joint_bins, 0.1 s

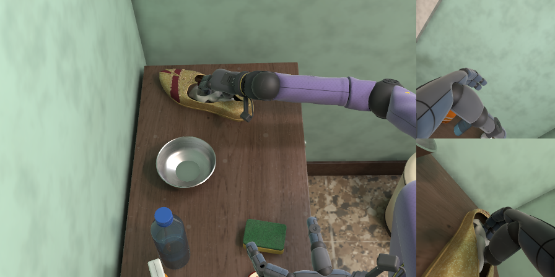R joints 29 56 -9 81 17 -49 28, 590 -631 42, 21 -39 -90, 88 -32 35, 28, tips 16 16 106, 26 60 106, 7 60 106. L joints 93 13 -54 132 23 -97 149, 457 -36 438, 43 -90 -11, -90 -44 5, 83, tips 17 11 104, 26 -92 107, 7 -92 107. Torso joints 264. Camera 515 298 1228, 6 -55 -83, -100 -2 -6

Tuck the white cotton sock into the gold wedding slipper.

128 129 128 129 128 128 128 131 128 127 128 128 130 128 128 130 128 128 128 128 128 128 128 128 255 128 128 128 128 128 128 128 128 128 128
